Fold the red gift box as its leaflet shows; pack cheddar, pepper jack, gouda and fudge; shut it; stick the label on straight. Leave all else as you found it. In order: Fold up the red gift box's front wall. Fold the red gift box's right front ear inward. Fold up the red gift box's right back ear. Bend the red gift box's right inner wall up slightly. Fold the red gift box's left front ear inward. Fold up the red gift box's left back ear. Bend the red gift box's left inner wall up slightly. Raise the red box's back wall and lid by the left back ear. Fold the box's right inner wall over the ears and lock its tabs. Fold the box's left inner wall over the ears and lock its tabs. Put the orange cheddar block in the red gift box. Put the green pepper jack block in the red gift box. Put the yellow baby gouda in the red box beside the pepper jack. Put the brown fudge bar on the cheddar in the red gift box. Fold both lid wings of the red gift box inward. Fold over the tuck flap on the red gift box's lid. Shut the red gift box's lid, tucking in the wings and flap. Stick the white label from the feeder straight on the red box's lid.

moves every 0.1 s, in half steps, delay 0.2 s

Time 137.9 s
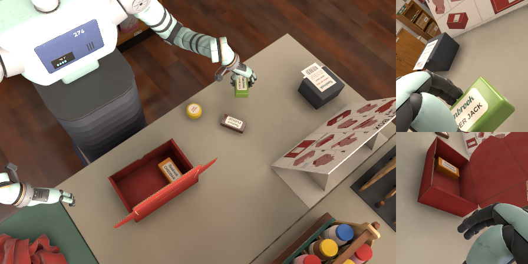C563 R405744315500600500600500502054t513506604i518573605m503573605e314711335 L547759430500600500400500501045t513491605i518433606m503433605e482748482

L432478419500522500500t501484498i499510499
L432480419500522500500t501482498i499511499m501506499
L432482419500522502500t501480497i499512499
L432484419498522502500e489508441
L430488418498522500500t501481497i500512498
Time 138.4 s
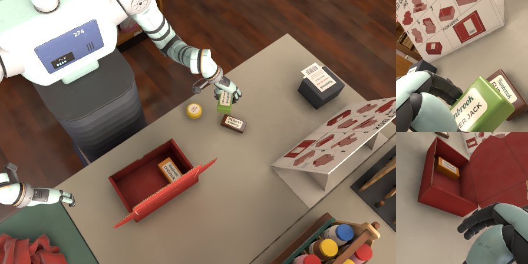C563 R405744314500600500600500502054t513506604i518573605m503573605e314711335 L530754409501600500402501521045t513491604i517433605m503433605e479752469

L432490419500522500500e492502445
L432490419500524502500t501482498e507496452
L432490419498524502500e509492451
L432490421498522500500e498494445
L432492421498522500500e493492440
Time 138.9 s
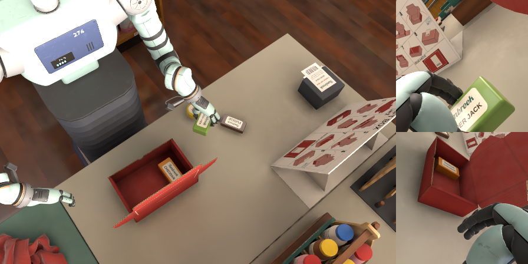C563 R405744314500600500600500502054t513506604i518573605m503573605e314710335 L511752386500600501409500541045t513490604i518433605m504433605e477753453

L432492419498522502500e493488440
L432490419498522502500t501481497e494484438
L432490419498522502500e497480440
L432490421498522500500e499478439
L434490421498522500500e499474439
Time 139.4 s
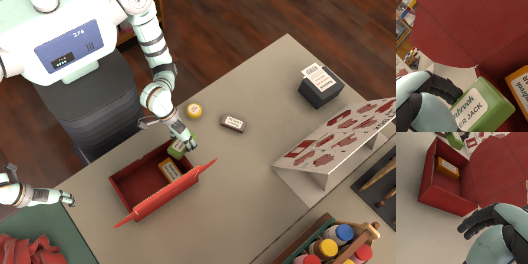C563 R405744314500600500600500502054t513506604i518573605m503573605e314710335 L492750363500600500419500559045t512491605i518433605m504433605e475750437

L434490419498522502500e512466437
L432490419498524502500e537450436
L437498426498522500500e552440439
L447508435498518502500e552436443
L463530454498512502500e542452464
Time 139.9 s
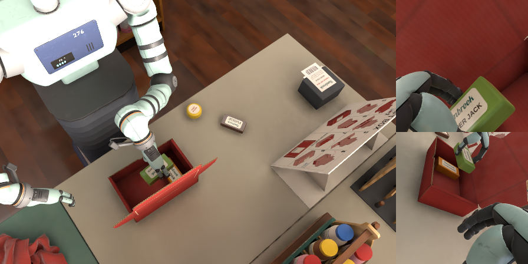C563 R405744314500600500600500502054t513506604i518573605m503573605e314710335 L473748339501600500434500575045t512491605i518433605m504433605e478741419

L479550473498508502500t502482497e522476488
L492562491e511498504
L500562500
L503548504
L503532504
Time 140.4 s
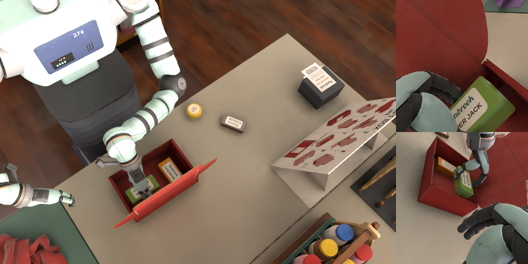C563 R405744314500600500600500502054t513506604i518573605m503573605e314710335 L463759328501600501442500582045t513491605i518433605m504433605e485732411

L503528504
L500528502
L500520502
L501514504
Lt501483498i499511499
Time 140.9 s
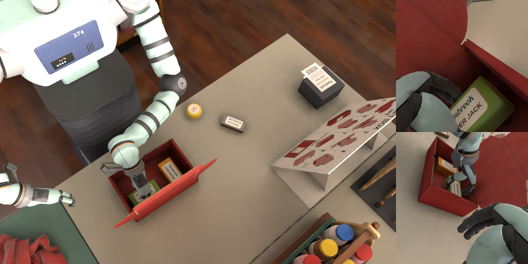C563 R405744314500600500600500502054t513506604i518573605m503573605e314710335 L463771328500600500442500581045t513491604i518433605m504433605e485734413

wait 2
Lt501487499i500508499m500505499
L500494502t500496500i500503500m500502500
L499484504t500501500i500499500m500499500
L498466509t500501500i500498500m500498500
L497434515t500501500i500498500m500498500e506492497
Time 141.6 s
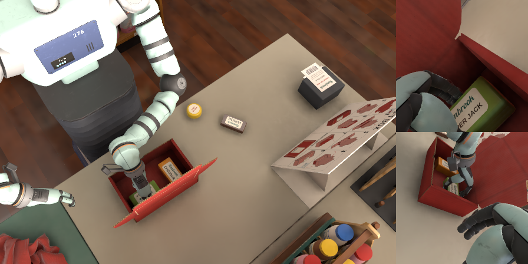C563 R405744314500600500600500502054t513506604i518573605m503573605e314711335 L463773328500600500442500582046t513491605i518433606m504433605e485734413

L497408519500502500500t500502500i500498500m500497500e509488492
L503412526500506500500t500505500i500494500m500494500e523480494
L508430533500512500500t500510500i500489500m500489500e535482502
L516456540502522500500t500514500i500484500m500485500e535496524
L523480549502530500500t500512499i500487499m500486499e541504543
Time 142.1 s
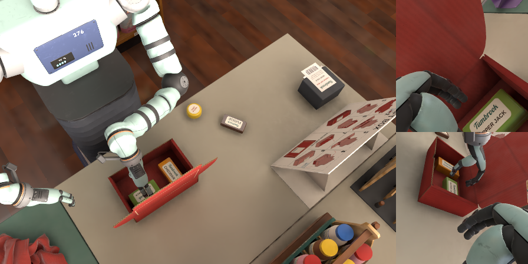C563 R405744314500600500600500502054t513506604i518573605m503573605e314710335 L463756332500600499444501583053t513494605i518429606m504429606e488732413

L526494554500534500500i500492499
L527500556500536500500
L529500556502538500500m500499500
L529500556502538500500
L527502556502536502500
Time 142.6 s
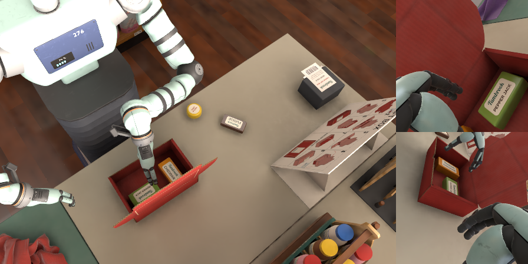C563 R405744314500600500600500502054t513506604i518573605m503573605e314710335 L469750344500600499469501595081t513508604i518412605m504412605e501732426

L529502556500536502500
L529502556500538500500
L529500556502538500500
L529500556502536502500
L529502556500536502500
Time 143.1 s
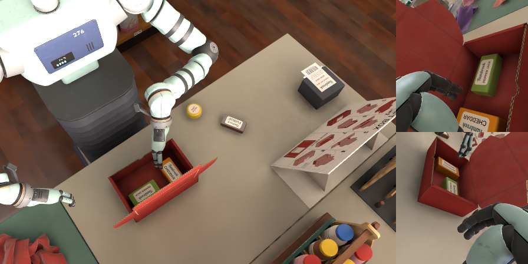C563 R405744314500600500600500502054t513506604i518573605m503573605e314710335 L476751359501600499504501600081t513509604i518412605m504412605e513728444

L529502556500538502500
L527502556502538500500e517474558
L526500554500536500500
L528500554500536502500
L528502554502536500500
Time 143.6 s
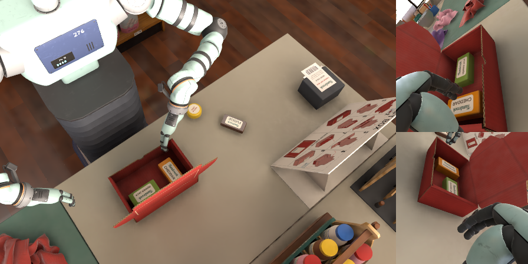C563 R405744314500600500600500502054t513506604i518573605m503573605e314710335 L484752374500600500539500592081t513509604i518412605m504412605e520720462

L528502554502536500500
L529502556500538500500
L527502556500538500500
L526502554502536500500
L528502554502536500500e501482526
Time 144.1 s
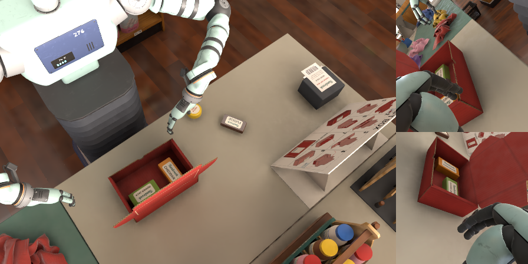C563 R405744314500600500600500502054t513506604i518573605m503573605e314710335 L492753389500600499568501573081t513509604i518412605m504412605e523712476

L528500554502536502500e500482522
L526502554502536502500e500482520
L526506552502534500500
L523514547502532500500
L515526534502522500500
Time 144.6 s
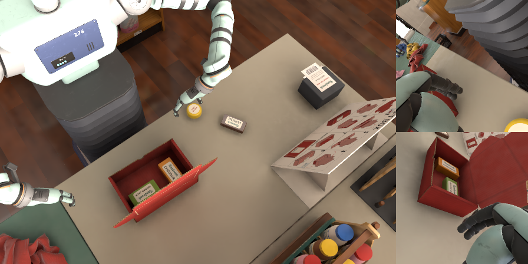C563 R405744314500600500600500502054t513506604i518573605m503573605e314710335 L499753403500600499589501545081t513509604i518412605m504412605e523706484

L508536519502512500500
L504532509
L501522504500502498500
L498512502
hold
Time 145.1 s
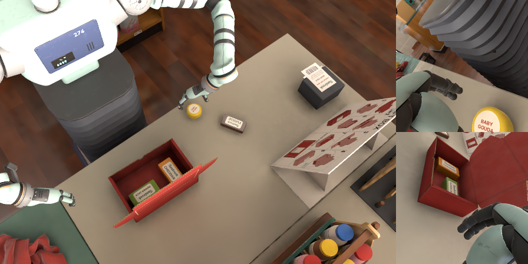C563 R405744315500600500600500502054t513506604i518573605m503573605e314711335 L503761411499600500596501529081t513509604i518412605m504412605e521707486

hold
hold
L500514500t500492501i500505501m500506500
L500530498t500486501i500511501m500512500
L500536500t500486500i500512500m500512500
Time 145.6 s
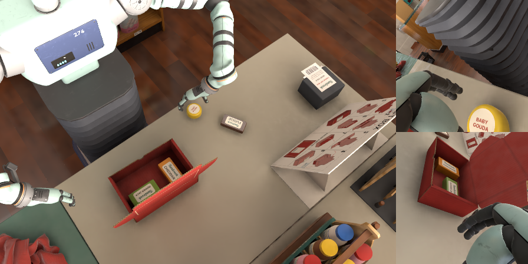C563 R405744315500600500600500502054t513506604i518573605m503573605e314711335 L503763411500600500596500528081t513509604i518413605m504412605e521708486

L500534500t500489500i500510499m500512500
L498526502t500496499i500509499m500510500
L498516502t500495500i500505500m500505500
L498510502t500496500i500501500m499500500
Lt501479498i500510500m500504499
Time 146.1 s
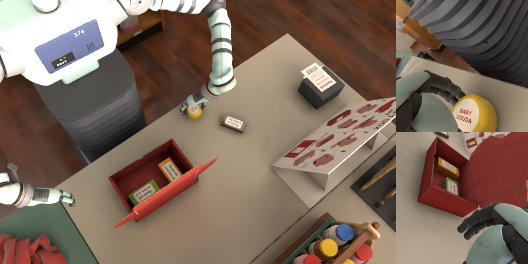C563 R405744315500600500600500502054t513506604i518573605m503573605e314711335 L503772411500600500596500528054t513495604i518428605m504428605e519714485

L500502500t503464492i499521497m500510498
Lt504454485i499529494m500515497
Lt504457486
Lt504459487
Lt503463490i500525496m501513498
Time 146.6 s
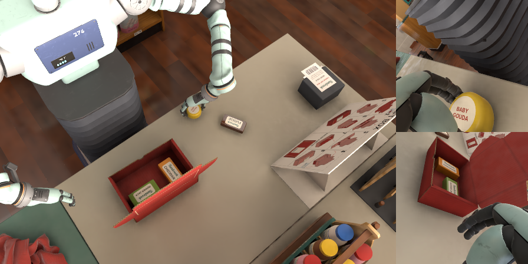C563 R405744315500600500600500502054t513506604i518573605m503573605e314711335 L503774411500600500596500528050t513491604i517428605m503428605e518715485

Lt502469493i500521498m501510499
Lt501477496i500516499m501508499
L498496502t501483498i499512500m501506500
L498488502t501487499i499509500m500504500
L498476502t501489499i499508500
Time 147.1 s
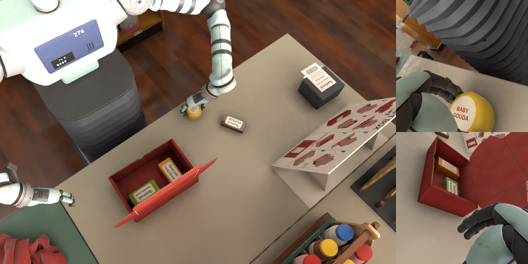C563 R405744315500600500600500502054t513506604i518573605m503573605e314711335 L503773410500600500596500528051t513491604i518428605m503428605e518715485

L498462502t501484498i499511499m500506499
L498452500t502474496i499517498m501509499
L500444500t503463490i499525495m501513497
L500444500t503460488i500527495m501514497
L498464502t503461489i500526495
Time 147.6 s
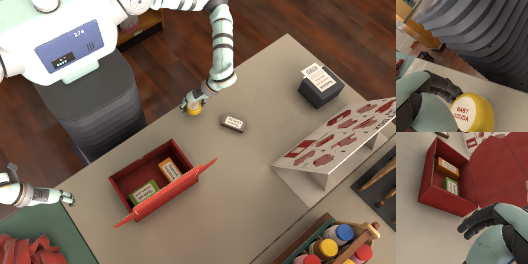C563 R405744315500600500600500502054t513506604i518573605m503573605e314711335 L503765411500600499596500528051t513492604i517428605m503428605e520710486

L498486502t503463490i500524496m500512498
Lt502467492i499522497m500511498
Lt502472495i498518498m500509499
Lt501478497i499514499m500507499
Lt501482498i499511499m500505499
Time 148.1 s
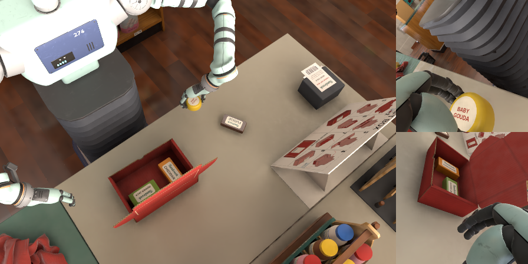C563 R405744315500600500600500502054t513506604i518573605m503573605e314711335 L503759411500600500596500528051t512492605i518428605m504429605e522705486

L486490482502496500500t501486498i499509499m500504499
L463478446502492500500t501483498i499510499m500505499
L447472423500490500500t502477497i499515499m501508499
L441472415498488500500t503468493i500522497m501511498e506534424
L441476415498488500500t503465492i500524497m501512498e501534418
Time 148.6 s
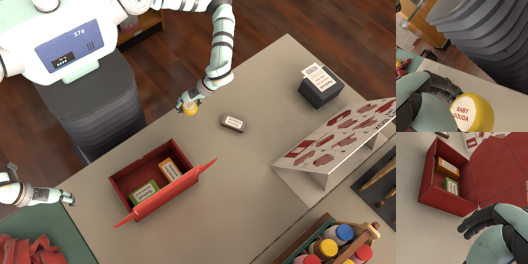C563 R405743315500600500600500502054t513506604i518573605m503573605e314711335 L498756403500600501595499532052t513492604i517427605m503428605e523707481

L441480415498488500500t503465491i499524496m500512498e498530413
L441482415498488500500e491526410
L441486415498488500500t503466492i499522497
L441486413498486500500t502469493i499520497m501510498
L441486413498486500500t502472494i500518498m501509498
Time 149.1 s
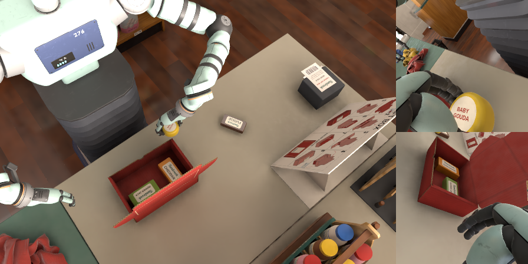C563 R405743314500600500600500502054t513506604i518573605m503573605e314710335 L482752379500600501591500542050t513491605i517428605m503429605e524715458

L441486413498488500500t502476496i499516499m501508499
L441486415498488500500t501479497i500514499m500507499
L444490419498488500500t501480497i499513499
L447500424498488500500m500507499e456512427
L458518441496490501500t501478497i499515499
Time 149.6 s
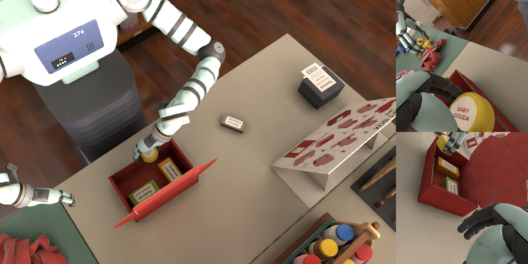C563 R405744314500600500600500502054t513506604i518573605m503573605e314710335 L466749354500600501585499553051t513492605i518428605m504428605e517717432

L475542464496494499500t502474495i500518498m501509499
L489558484498496498500t502470493i500521497m501510498
L495566497t502468492i499522497m501511498
L498556502
L501538504t502469493
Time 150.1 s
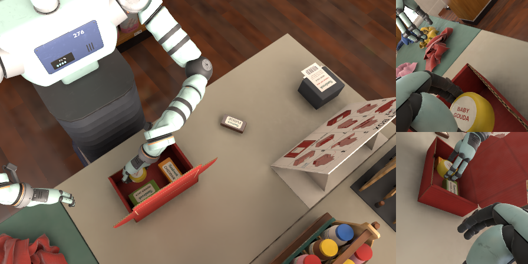C563 R405744314500600500600500502054t513506604i518573605m503573605e314710335 L458760342500600501582499558051t513491605i518428605m504428605e507722420

L501530504t502470493i499520497m500510498
L500528502t502473495i500518498
L502524502t501476496i500516499m500508499
L501518504t501478497i500515499
L499510504t501479497i499514499m501507499
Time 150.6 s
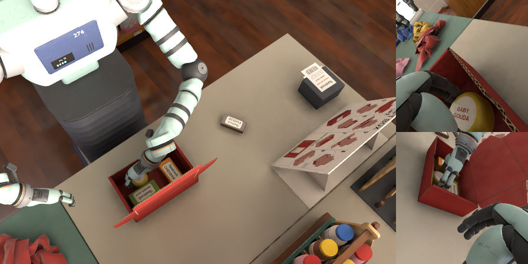C563 R405744314500600500600500502054t513506604i518573605m503573605e314710335 L458771342500600500582500558051t513491605i518428605m503428605e503728422

Lt501480497
L500500502t501477496i499515498
L500500502t502472495i499519498m500509499
Lt502468493i499521497m500511498
Lt501484498i500511499m500505499
L500498502t500501500i501500500m501500500
L502490500i500499500m500499500
L504478497t500501500i500498500m500498500
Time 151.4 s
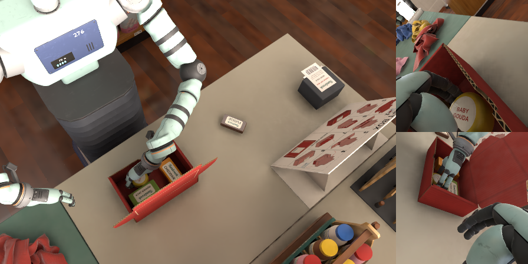C563 R405744314500600500600500502054t513506604i518573605m503573605e314711335 L458773342500600500582500558051t513492604i517428605m503429605e502729422

L509452494t500501500i499498500m500497500
L514420489t500502500i500497500m500497500
L523408494t500509500i500492500m500492500
L533420504500496502500t500508500i500493500
L549444521500492502500i500496500m500495500e533476524
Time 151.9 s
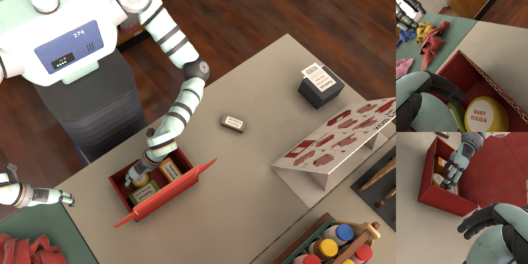C563 R405744314500600500600500502054t513506604i518573605m503573605e314711335 L460763340500600500582500558057t513495604i517425605m504425605e505724420

L567470542500488500500t500502500e538490550
L578490559500486500500e540496570
L583500564500484500500e538498580
L584504566500484500500e534496583
L584504568502484500500e528494584
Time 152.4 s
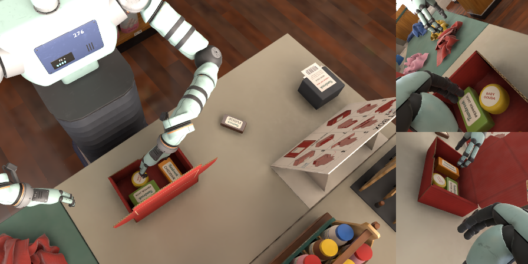C563 R405744314500600500600500502054t513506604i518573605m503573605e314710335 L475750348500600500576500565071t513503604i518419605m504419605e516718430

L586504567502484500500
L586506565502484500500
L584504566500484500500
L584504566500482500500
L584504566502482500500
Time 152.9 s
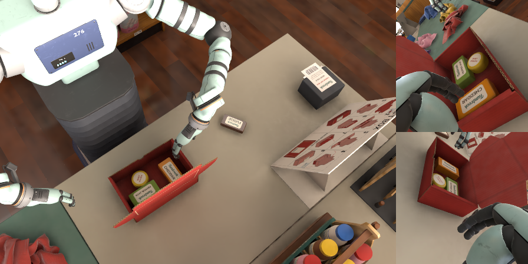C563 R405744314500600500600500502054t513506604i518573605m503573605e314710335 L498752366500600500565500576071t513503605i518419605m504419605e523715454

L584504566502484500500
L584504566500484500500
L584504566500484500500
L579506562502484498500
L572510558502486498500e491494536
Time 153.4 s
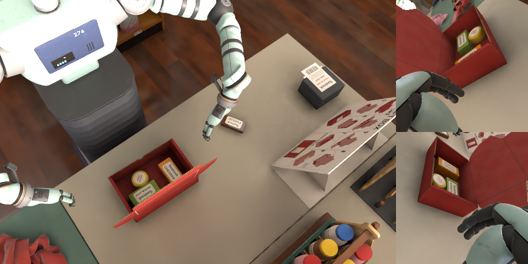C563 R405744315500600500600500502054t513506604i518573605m503573605e314711335 L522754384499600500552501586071t513503605i518419605m504419605e524709474

L558520546500488500500
L536534530500492500500
L517536515
L505528505
L498516502
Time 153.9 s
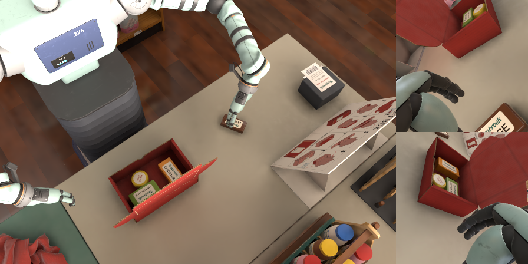C563 R405744315500600500600500502054t513506604i518573605m503573605e314710335 L539759397499600499541501591071t513503605i518419605m504419605e522708483

L496504501
L498498500
hold
hold
L498514500500498500500t500495500i500506500m500506500
L498532500500496500500t500489500i500511500m500511500
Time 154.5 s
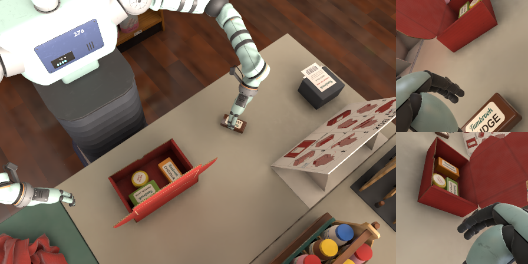C563 R405744315500600500600500502054t513506604i518573605m503573605e314710335 L540764398500600500541500591071t513503605i518419605m504419605e521711483

L498536500t500489500i500512500m500512500
L498534500t500489500i500512500m500512500
L498526502t500489500i500505500m500505500
L498518502t500497500i500505500m500505500
L498510502t500501500i500501500m500501500
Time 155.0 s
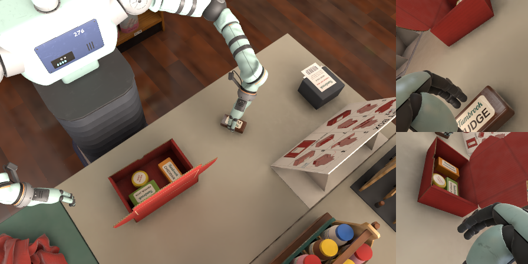C563 R405744315500600500600500502054t513506604i518573605m503573605e314710335 L540772398499600500539500592048t513492605i517431605m504431605e519715481

Lt501486498i500511498m500506499
Lt503469492i500521495m500510497
Lt504458485i499527492m500514496
Lt504460485i499526492
L498498500t504460485i499528492m500516496
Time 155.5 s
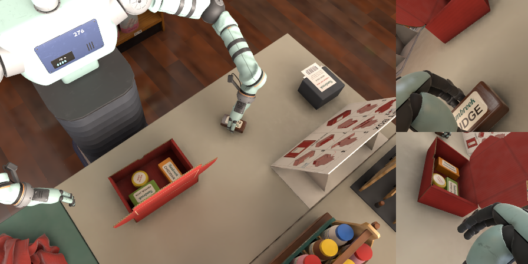C563 R405744315500600500600500502054t513506604i518573605m503573605e314710335 L540775398500600500539500592040t513488605i518436605m504435605e518717481

Lt503464487i500525492m500515496
Lt502469491i501522495m500512497
L500498502t502476494i501517496m501510498
L500496502t501482497i501513498m501507499
L498486502t500487498i500510499m501506499
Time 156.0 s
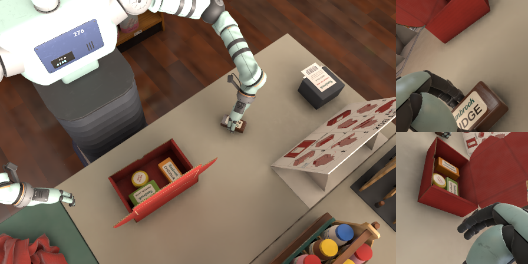C563 R405744315500600500600500502054t513506604i518573605m503573605e314710335 L540775398500600500539500592039t513487605i517436605m503436605e518717481

L498474502t500490499i500507499m500505499
L498462500t500492499i500505499m500504499
L498450500t500489499i499506499
L498442500t501482497i499510498m500506498
L500444500t502474494i499516497m500509498
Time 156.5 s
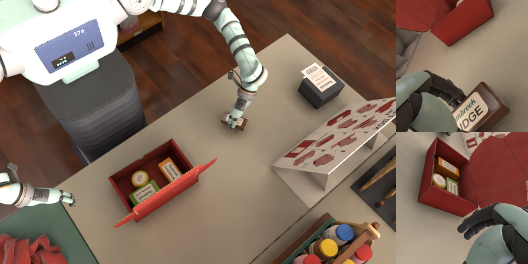C563 R405744315500600500600500502054t513506604i518573605m503573605e314710335 L540769398500600500539500592041t513489605i518436605m504436605e519714482

L500464502500500500500t503468491i500520495m500511497
L498486502
Lt502470492
Lt502473493i499518495
L493494497500502500500t502477495i499515497m500509498
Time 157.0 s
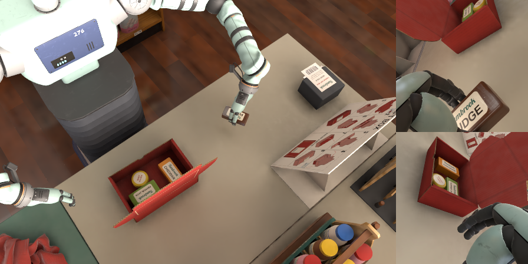C563 R405744315500600500600500502054t513506604i518573605m503573605e314710335 L540760398500600500539500592039t513488605i518436605m504436605e522708484

L467488474500508500500t502480496i499513497m500508498
L439484446500516500500t501483497i499511498m500507498
L427482436500520500500t501484497i499510498m500506498
L425480435500522500500t501485498m500506499
L425478435500522500500t501482497i500511498
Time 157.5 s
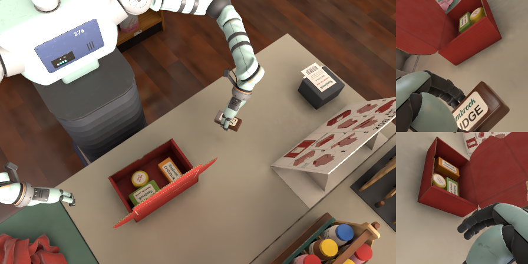C563 R405744315500600500600500502054t513506604i518573605m503573605e314710335 L531758390500600500547500588040t513489605i517436605m504436605e523709480

L425480437500520500500t501477495i500514497m500508498
L425480437498520500500t502474494i500516497m500509498
L425480437498520500500t502473494
L425480437500522500500i500516496
L427480436498522500500t502475494
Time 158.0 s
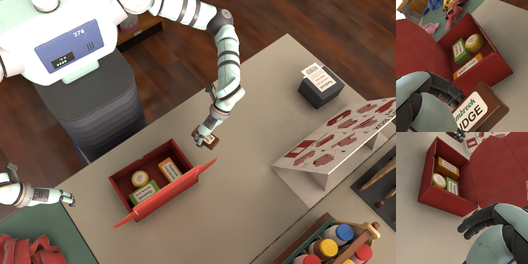C563 R405744315500600500600500502054t513506604i518573605m503573605e314710335 L511754371500600501564499577039t513488604i517437605m503436605e524712462

L427480436498520502500t502477495i500515496
L427482438500520502500t501478496i499513497m500508498e478508417
L435494447500518500500t501479496
L447512457498514500500t501480497i499512498m500507498
L467534474498508500500
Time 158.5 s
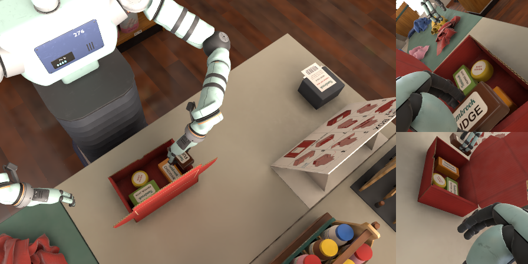C563 R405744314500600500600500502054t513506604i518573605m503573605e314710335 L491750353500600501578499563040t513489605i518437605m503436606e521714439

L486548490498504500500t501481497
L496542501
L501530504
L500526502
L500528502
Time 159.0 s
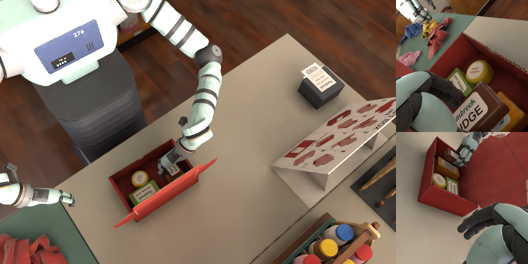C563 R405744314500600500600500502054t513506604i518573605m503573605e314710335 L484760348500600501582500558040t513489605i517437605m503436605e515720431

L500522502t501480496
L500514502
hold
L499498504500500498500t501478496i500513497m501508498
Lt501476495i500515497
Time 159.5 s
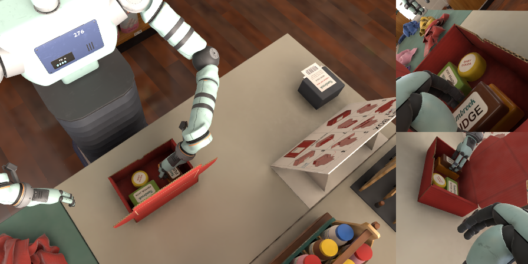C563 R405744314500600500600500502054t513506604i518573605m503573605e314710335 L484766348499600500581500558040t513489605i517436605m503436605e513723431

hold
R504494501500498500500t500497500i500502500m500503500 L500500502t501481497i500511498m500506499
R521484494501486496500t500492500i500508500m500508500 L500498502t500494500i500504500m500502500
R542472484500472490500t500491500i500509500m500509500 L500494502t500501500i500499500m500499500
R551466480502466487500 L500484502t500501500i500499500m500499500
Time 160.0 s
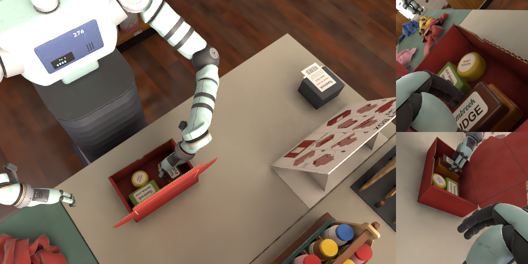C563 R406743314500600500600500504056t513505604i518574605m503574605e314710335 L484766348500600500581500558040t513489605i517437605m504436605e513723432

R551464480502466487500 L500470502t500501500i500498500m500498500
R549466481502468487500 L498440500t500502500i500498500m500498500
R549466481502468487500 L500414500498504502500t500505500i500493500m500494500
R549464481500466488500 L516410499495510507500t500509500i500488500m500489500
R551466480500466488500 L540416498492514510500t500511500i500486500m500486500
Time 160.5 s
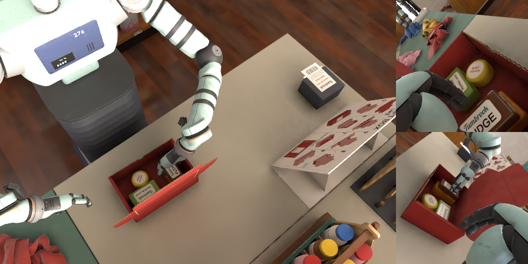C563 R420735308511599504593488535072t512497604i518582605m503582605e329712326 L484757348500600500582500558045t513492605i517434606m504433606e515720431

R551466480502468487500 L561426499490520512500t500508500
R551466480502468487500 L573430498486524513500
R551466480500468490500 L577432498486524513500t500501500
R551466480500468490500 L577434500486524515500
R549466481500468488500 L575432498486524515500
